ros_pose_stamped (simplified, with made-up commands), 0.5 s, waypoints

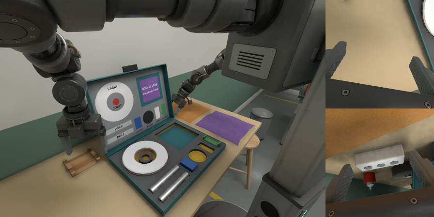R 565 92 30, 0 64 -76, -100 0 0, 88. L 239 598 182, 0 0 -100, -41 -91 0, 100. Base. Camera -225 582 546, 77 -43 -47, -48 -88 2
right_pose: {position: {x: 0.5651, y: 0.0918, z: 0.0299}, orientation: {x: -0.664, y: 0.665, z: 0.242, w: 0.243}}
right_gripper: {position: 0.0880}
left_pose: {position: {x: 0.2387, y: 0.5983, z: 0.1816}, orientation: {x: 0.978, y: -0.207, z: 0.001, w: 0.000}}
left_gripper: {position: 0.0996}
base: {forward: 0.0000, left: 0.0000, turn_left: 0.000}

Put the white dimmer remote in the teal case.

right_pose: {position: {x: 0.5655, y: 0.0950, z: 0.0271}, orientation: {x: -0.664, y: 0.665, z: 0.241, w: 0.244}}
right_gripper: {position: 0.0820}
left_pose: {position: {x: 0.2386, y: 0.5980, z: 0.1818}, orientation: {x: 0.978, y: -0.207, z: 0.001, w: 0.000}}
base: {forward: -0.0001, left: 0.0000, turn_left: 0.000}
